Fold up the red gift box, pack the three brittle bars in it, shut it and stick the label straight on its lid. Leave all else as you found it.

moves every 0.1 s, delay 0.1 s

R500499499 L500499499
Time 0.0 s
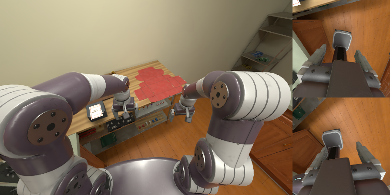C548 R547642332500600499600500508094e543536282 L471624328501600500600499508094e452534270

B501498501
B504493504
B507485508
B511477511
B515469515
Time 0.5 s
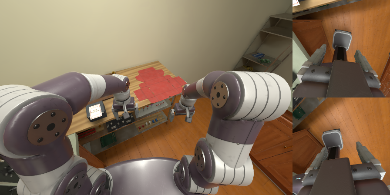C548 R548641332500600499600500508094e543536282 L472623328501600500600499508094e452534270

L503500501 B519462518
B523456522
B526451525
B528446527
B530442529
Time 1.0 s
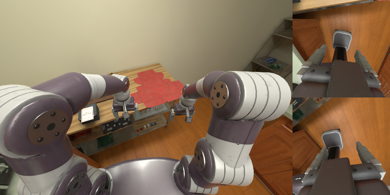C548 R547642332500600499600500508094e541536281 L472623328501600500600499509094e450534269

B532439531
B533436532
B534434533
B534434533
B534435533
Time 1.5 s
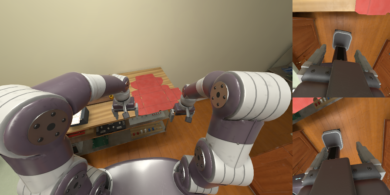C548 R547642332500600499600500508094e540536280 L471623328501600500600499509094e449534269

B533436532
B532438531
B530442530
B528446528
B526450525
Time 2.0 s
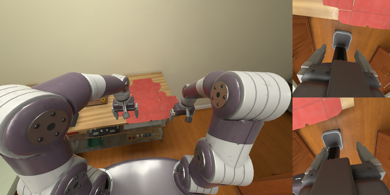C548 R547642332500600499600500508094e539536280 L471624328501600500600499509094e449534268

B523456522
B519462519
B515469515
B512476512
B508484508
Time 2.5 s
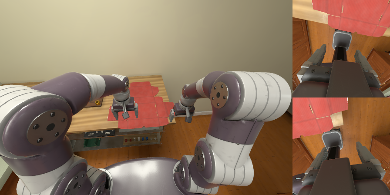C548 R547642332500600499600500508094e541536281 L471624327501600500600499509094e450534268

B504491504
hold
hold
hold
hold
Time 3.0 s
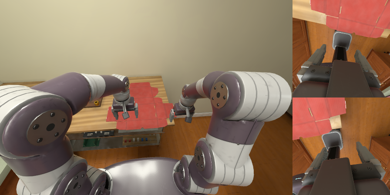C548 R547642332500600499600500508094e543536282 L471623328501600500600499509094e452534270

hold
hold
R500495499e500496500 L500495499e500496500
R499488499e500489500 L499489499e500489500
R499481499e500482500 L499482499e500482500
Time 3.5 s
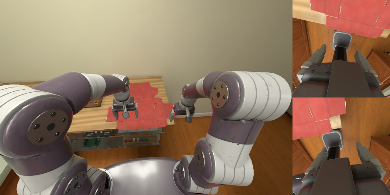C548 R547641332500600499600500508094e543536282 L472623328501600500600499509094e452534270

R500476499e500478499 L499476499e500479499
R500472499e500477496 L500471499e499476498
R500472499e500477497 L500472498e500475499
R499474499e500476499 L500475498e500475500
R500477499e500476501 L500477499e500477501
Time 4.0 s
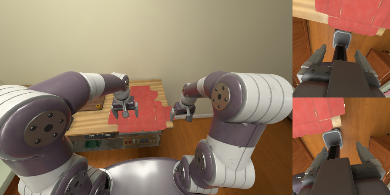C548 R547640332500600499600500508094e542537281 L471622328501600500600499509094e452534269

R500477499e500477501 L500477500e500477500
R500477499e500477501 L499477500e500478500
R499477499e500477501 L499477499e500478500
R499477499e500478500 L500477498e500477500
R500476499e500478500 L500476499e500477500
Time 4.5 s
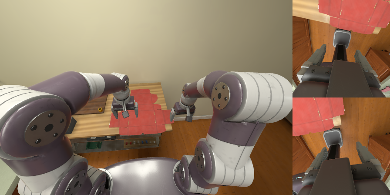C548 R547640332500600499600500508094e542536281 L471622328501600500600499509094e452534269

R500477499e500477501 L500478499e500478500
R500482499e500479504 L499482499e500480502
R499489499e500484505 L500488499e501484502
hold
hold
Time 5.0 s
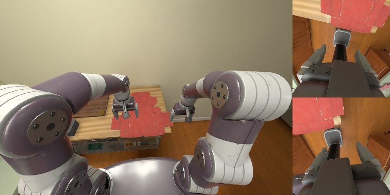C548 R547642332500600499600500508094e543536282 L472623328501600500600499509094e452534270

hold
hold
R500498499 L499499499
R497502500500498500500 L499503502500502500500
R490512501501492500500 L500513511500509500500
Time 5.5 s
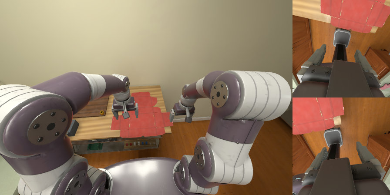C548 R547642332500600499600500508094e543536283 L471624328501600500600499508094e452534270

R481525502501484499497 L501525521500517500500
R473536504501477499500 L502537531500523500500
R467543505501473499494 L502543537500527500500
R464546506502471500500 L502546539500529500500
R463547505502470500495 L502546538501530500500
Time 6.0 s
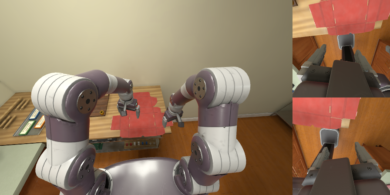C548 R535658334502600500591498542085e538541294 L472640342500600499596499473094e456540286

R464547503502469500500 L503546537501530500500
R464547503502469500494 L503545537502529499500
R464547503502470500500 L502546537502529499500
R461545503502470499495 L502546538501529500500
R455537502503469500500 L502546538501530500500
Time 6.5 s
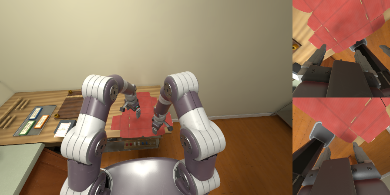C548 R517683336502600503556496583069e524557312 L474664361500600499569499428094e461558310

R448528500503469500494 L503546538501530500497
R443520498502469500500 L503546538502529500500
R444517497502471500495 L502546537502528500500
R453522498502476500500 L502546534502526499500
R467528498501483500497 L502545528501522500500
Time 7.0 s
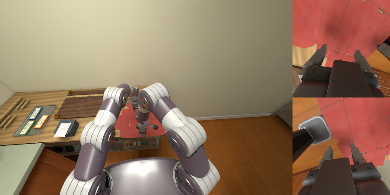C548 R491697337501600507506493600058e505571314 L476688381500600499525499403091e464585326

R483527498500491501500 L502539518501514500500
R495522499 L501531508502507500500
R500516499 L501521502
R501510498 L501514500
R501505498 L501510499
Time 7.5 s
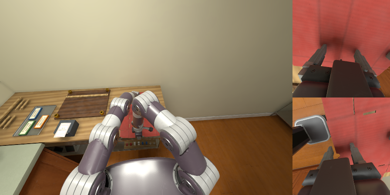C548 R484709337499600507495493600055e497583316 L476705387500600500507500400091e464608331

L500507499
L500504499500500500500
hold
hold
R500501499
Re501502496
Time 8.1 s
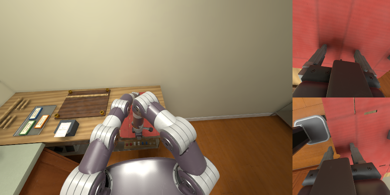C548 R484709338499600508495492600055e497585317 L476707388500600500507500400091e464611332

hold
hold
hold
R498499503 L500509499
R497497507 L500514499
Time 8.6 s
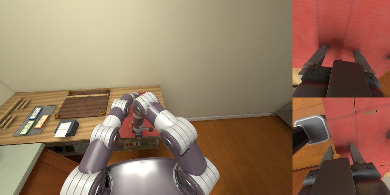C548 R484709338499600508495492600055e497585316 L476707388500600500507500400091e464611332

R498498511
R499498513500499500500 L500515499
R500498510
R499495509
R499490509
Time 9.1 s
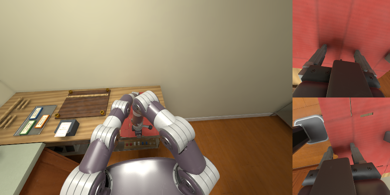C547 R484708341500600507494493600057e497585320 L476707390501600500507500400090e464613333

R499486509
R498483511
R498482512
R498482515
R498484515
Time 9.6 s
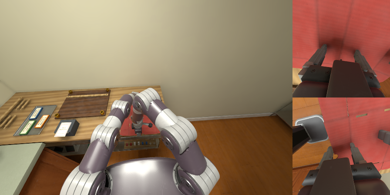C547 R484702343500600506494494600057e499580319 L476707390500600500508500400090e464613333

R499490510
R499499502
R500511492
R501521484
R501523489
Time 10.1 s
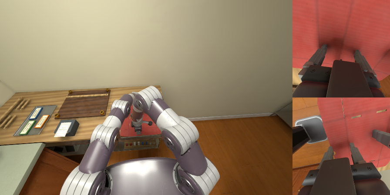C548 R483700343500600508494492600055e499578317 L476707389500600500508500400090e464613333

R501520498
R500512505
R500503509
R500494508
R500488507
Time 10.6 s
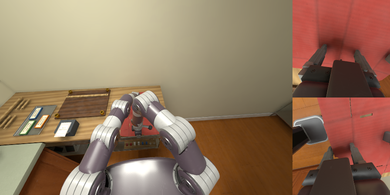C548 R483708341500600508494492600056e497585319 L476707390500600500508500400090e464613333

R499480510
R501474514
R507471522
R515473530
R526481535
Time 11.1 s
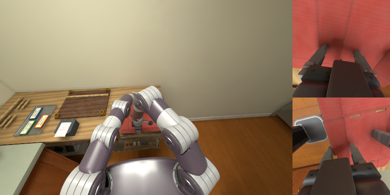C547 R485698346500600508494492600056e501577319 L476707390501600500508500400090e464613333

R534491536
R539499535
R538505534
R529514534
R490498493500500500500 L500500501500500500500
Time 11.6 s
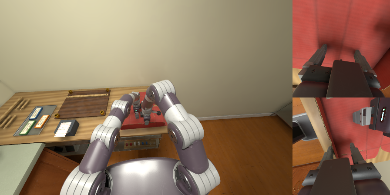C548 R500694362499600507494493600056e514576326 L476707390501600500508500400091e464613333

R479491479
hold
hold
hold
L498497501
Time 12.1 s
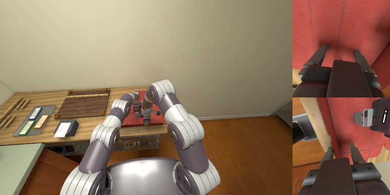C548 R498693359499600507494493600055e513575323 L476707389501600500508500400091e464612331

L495494504
L493495508502501500500
L492500508503501500500
L494507505502501500500
R501500501 L498512501
